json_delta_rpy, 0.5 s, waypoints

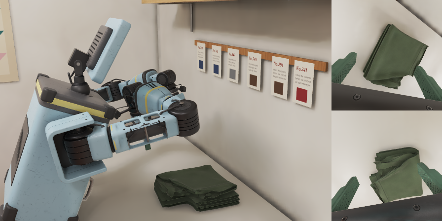R 329 -2 1062, 14 -1 -99, 6 100 0, 110. L 569 176 1071, 24 -26 -94, 22 -92 31, 108. Base. Camera -94 -1407 1589, 33 90 -26, 93 -35 -3

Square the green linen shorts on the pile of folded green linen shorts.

{"done": true}
